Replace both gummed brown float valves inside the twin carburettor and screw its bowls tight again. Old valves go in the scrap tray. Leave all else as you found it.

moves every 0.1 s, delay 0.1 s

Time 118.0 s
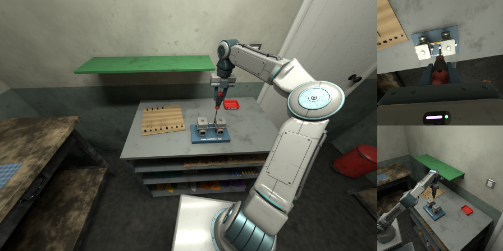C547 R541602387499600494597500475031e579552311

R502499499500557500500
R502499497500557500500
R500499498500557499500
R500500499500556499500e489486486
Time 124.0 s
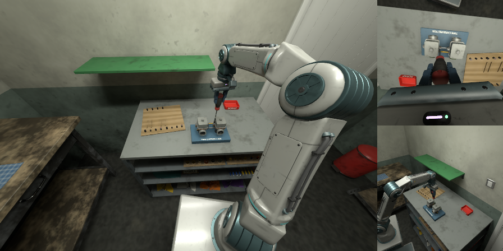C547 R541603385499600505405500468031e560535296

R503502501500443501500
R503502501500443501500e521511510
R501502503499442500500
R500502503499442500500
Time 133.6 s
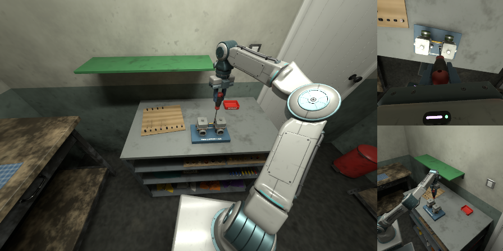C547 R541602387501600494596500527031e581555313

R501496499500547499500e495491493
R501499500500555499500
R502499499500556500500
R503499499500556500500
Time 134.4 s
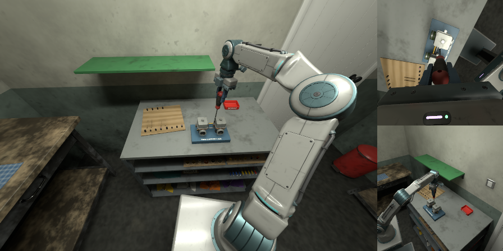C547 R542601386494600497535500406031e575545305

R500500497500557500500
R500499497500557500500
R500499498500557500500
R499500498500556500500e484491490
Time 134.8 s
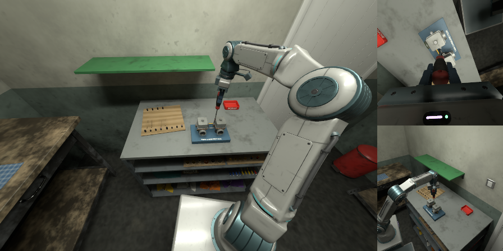C547 R542601385495600502454500411031e568539299

R498499498500556500500
R498499498500557500500
R497500499500557500500
R497500499500557500500
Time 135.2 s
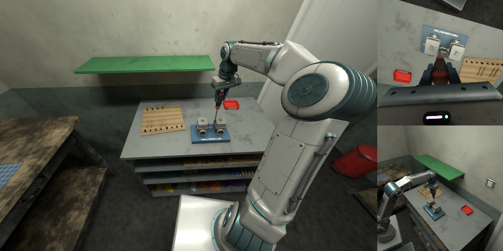C547 R542601384499600505403500475031e561535295

R498499500500557500500
R498499501500557500500e490499503
R498499501500556500500
R499500501500556500500
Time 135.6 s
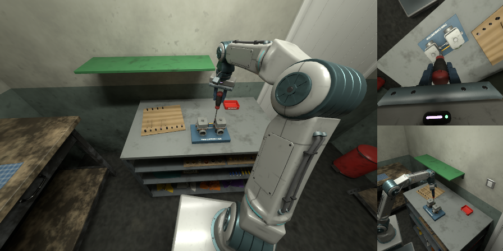C547 R541601385504600504423500563031e554534296

R499500501500557500500
R499500502500557500500
R499500503500557500500
R500500502500557500500
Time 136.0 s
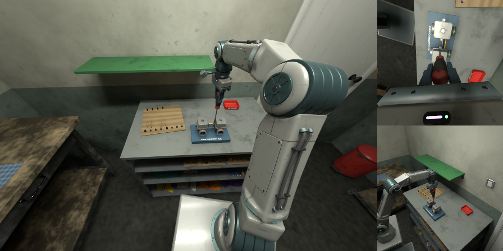C547 R540601385506600500495501600031e550535299

R501499502500557500500e496504507
R502499502500556500500
R502500502500556500500
R501500501500557500500
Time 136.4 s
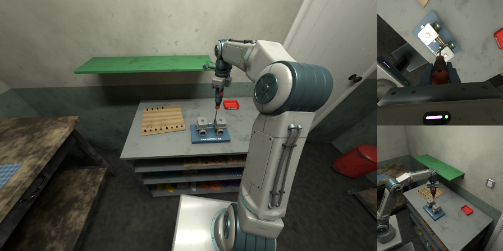C547 R540601386504600496563501578031e548536301

R500500501500553499500
R501502501500534499500
R500504500
R500504499
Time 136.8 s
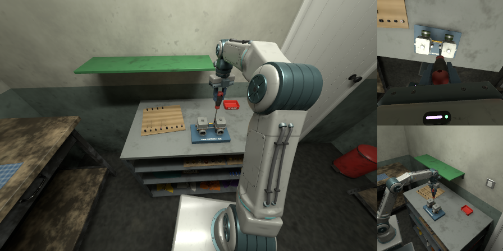C547 R541602387502600494596500527031e546537302

R500503500
R501501502500500501500
R501501503
R500501504
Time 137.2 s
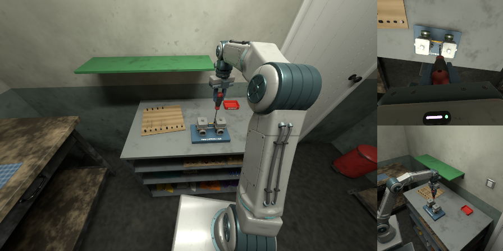C547 R541602387501600493596501527031e546537303

R499501504
R498501504
R499501504
R498501504502500500500
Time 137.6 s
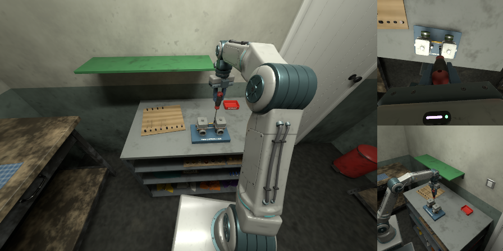C547 R541602388502600492596500527031e545538304

hold
R499502500
R501502496
R501501496
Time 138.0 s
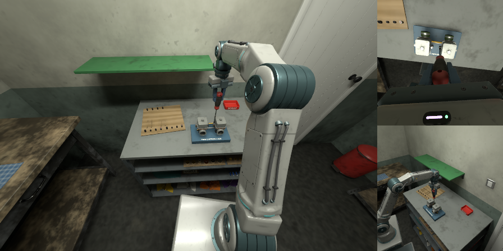C547 R541603387502600493596500527031e545537303

R501501498
hold
hold
R499501499500476500500
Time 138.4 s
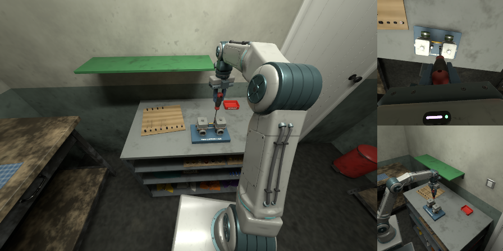C547 R541603387502600494596500527031e545537302

R499501499500453500500e507499499
R498501500499443500500
R499501499499442500500
R499501498500442500500
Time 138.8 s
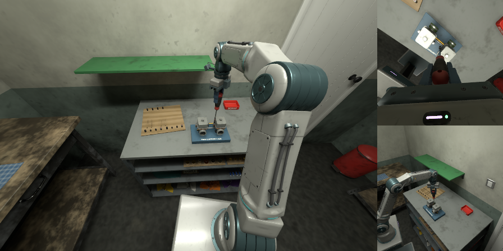C547 R540603387505600496561500579031e547537302

R499501497500442500500
R500501497500442500500e511497493
R503501498500443501500
R503501499499443501500
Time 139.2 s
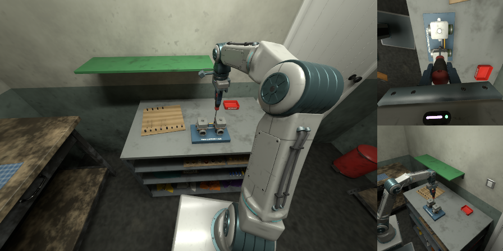C547 R540603385505600502470500595031e552535298

R502501498500442500500
R501501499500442499500
R502501500500442500500
R503502500500442500500e515502499
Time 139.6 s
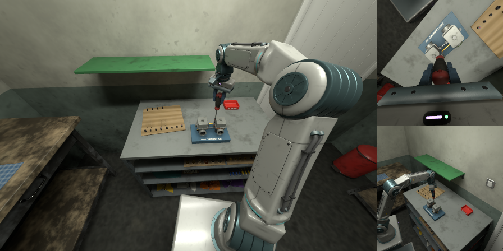C547 R541603385502600504408500540031e556534296

R502502500500443500500
R503502499501443500500
R503502501500442500500
R503502501500442500500e520508507
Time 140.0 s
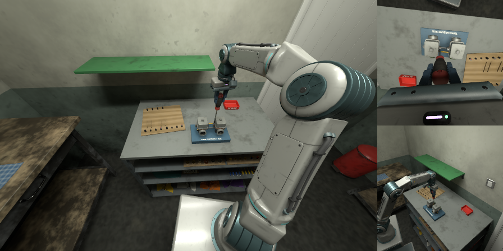C547 R542603385498600505409500458031e562536296

R502502502500442500500
R502502502500443500500
R501502502500443500500
R501502504499442500500
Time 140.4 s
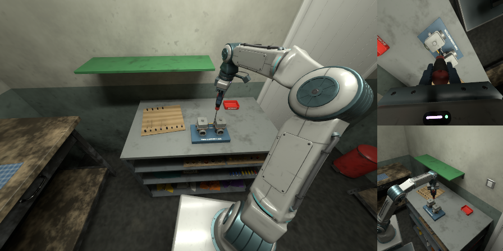C547 R542603385495600502472500404031e570540300

R500502503499442500500e519518516
R501502502500442501500
R501502501500443501500
R500502503499443501500
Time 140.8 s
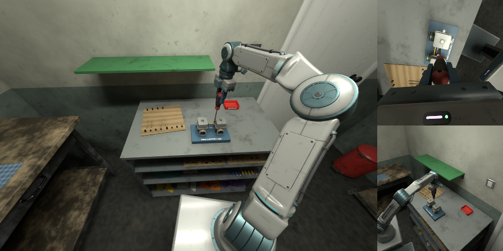C547 R542603386495600497545500410031e575545305

R499502502499442500500
R499502500500442500500e511517515
R498502500500443500500
R499502501499443500500
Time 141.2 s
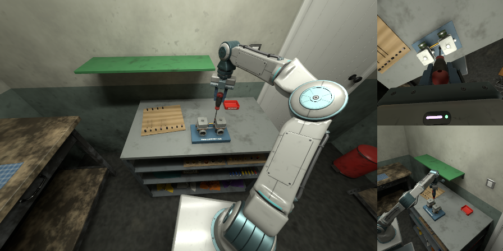C547 R541603387499600495597500474031e580552311

R499502500499447500500
R500498499
R501494499500499500500
R502494499500527500500
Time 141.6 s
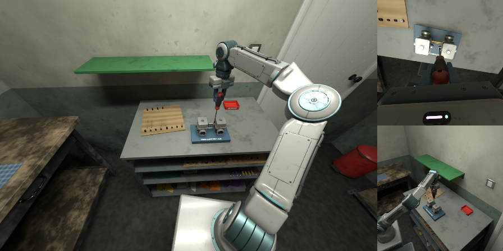C547 R541602387501600494595500530031e582556314

R502497499500547500500e494490495
R503499499500556500500
R502499500500557500500
R500499499500556499500
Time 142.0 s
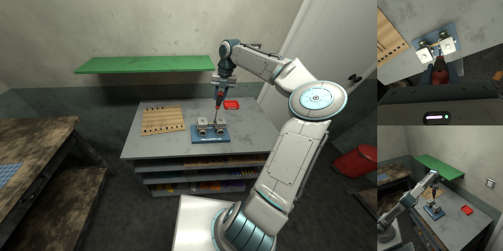C547 R542601387497600495589500454031e579551310

R500499498500556499500
R502499498500557500500e492487487
R502499498500557500500
R501500498500557500500
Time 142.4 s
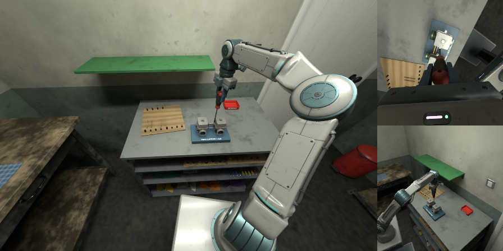C547 R542601386495600498526500403031e574545304

R499500498500556500500
R500499498500556500500
R500499498500557500500
R498499498500557500500
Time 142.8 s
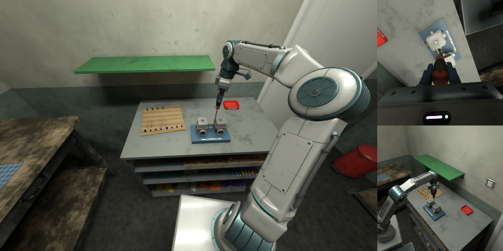C547 R542601385495600503445500416031e567538298

R497499498500556500500e485491493
R498500499500556500500
R498500499500557500500
R497500499500557500500
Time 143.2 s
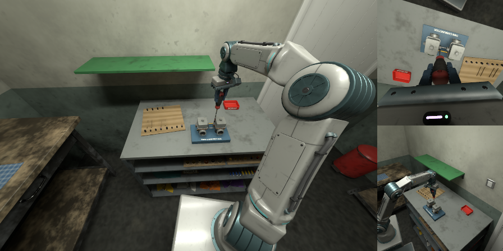C547 R541601385499600505403500474031e562536296

R497499500500557500500
R498499502500557500500
R498499502500557500500
R498500501500557500500e492502506
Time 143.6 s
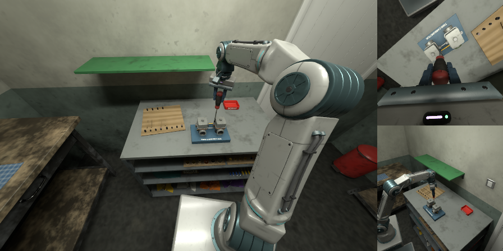C547 R540601385503600504416500555031e555534296

R499500502500557500500
R500500503500556500500
R499500503500556500500
R500499503500557500500
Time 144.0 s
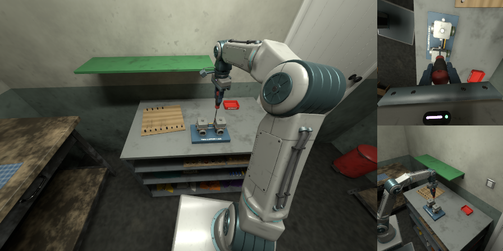C547 R540601386506600500484501599031e551535299

R501499502500557500500
R501500502500557500500
R502500502500557500500e496503505
R501500502500557499500
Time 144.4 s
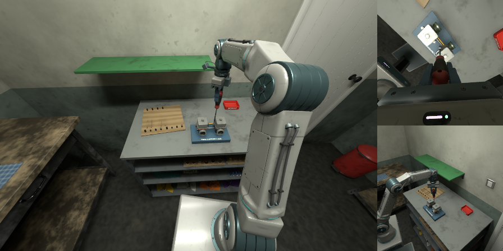C547 R540601387504600495571501571031e547537302

R501500501500553499500
R501501500500533500500
R501503500500512500500
R501504500
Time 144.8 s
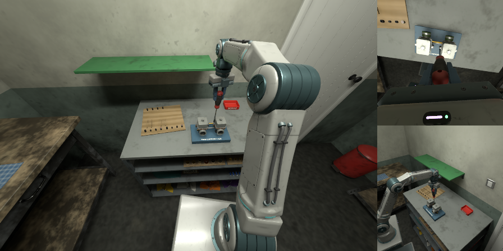C547 R541601388501600494596500528031e546537303

R500504500500500500500
R500502498
R501501497
R501501496
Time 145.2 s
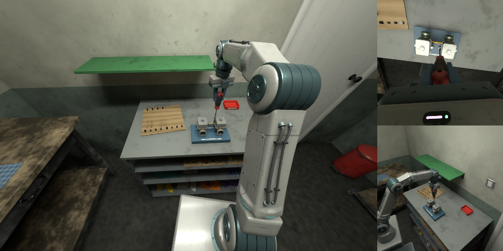C547 R541602387502600495596500527031e546537303

R501501496
R501501496
R502501496
R502501496
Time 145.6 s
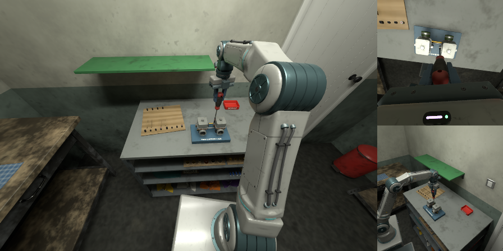C547 R541602386501600496596500527031e546536301

R501501496
R500502500
R499503504
R499503504
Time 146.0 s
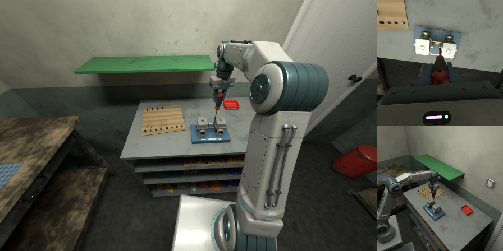C547 R541602386501600496596500527031e546536301

hold
hold
hold
R499501500500478500500
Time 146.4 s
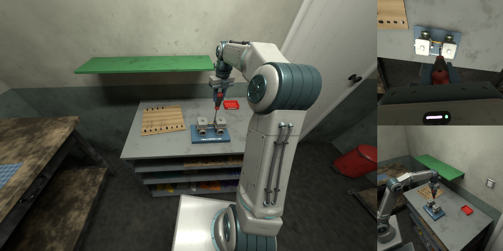C547 R541603387502600494596500527031e546537303

R498501499500455500500
R498501499500445500500e509498497
R499501498500445500500
R501501498500445501500
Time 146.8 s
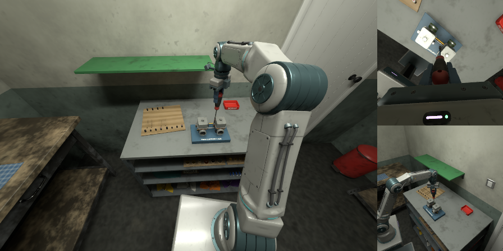C547 R540603387505600496563500578031e547537302

R499501498500445500500
R500501498500444500500
R501501498500444500500
R501502498500445500500
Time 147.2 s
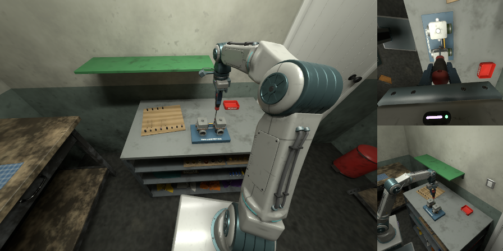C547 R540603386506600501487500599031e550535299

R502502499500445500500e512500496
R502502500499445500500
R502502501499445500500
R502502500500445500500
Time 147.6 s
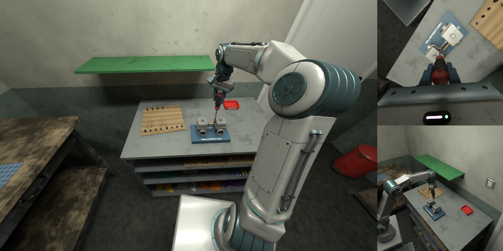C547 R540603385503600504419500559031e554534297

R502502500500445500500
R502502500500445500500e516503500
R502502501500445500500
R504502501500445501500
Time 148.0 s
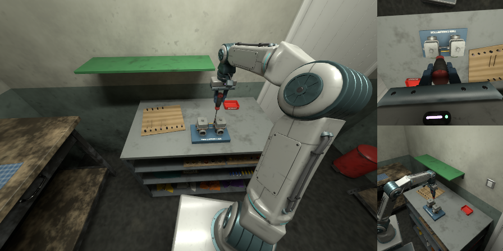C547 R541603385499600505404500472031e561536296

R504502501500445501500
R502502502500444500500e519510508
R500502502500448499500
R501502501500467500500
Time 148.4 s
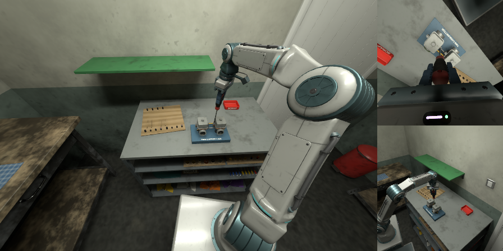C547 R542603385495600503445500416031e567538298

R502502500
hold
hold
R499497501499505499500
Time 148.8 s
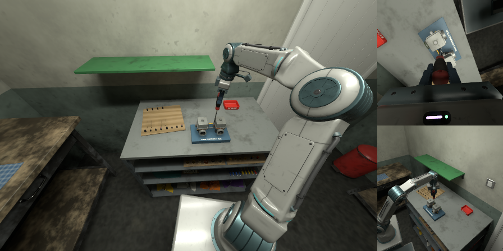C547 R542603385494600502463500407031e570540299

R498493501499509499500
R499492500500507500500
R501492499
R502484500500501500500
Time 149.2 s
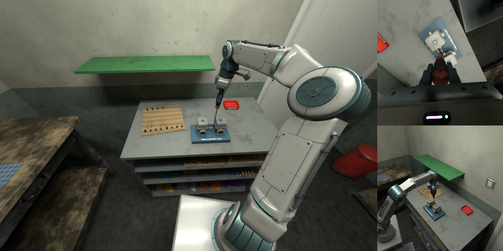C547 R542600385495600502455499411031e568539299

R505477500500504500500
R512479500500521500500
R521487500500540500500
R526494501500550500500e496495492
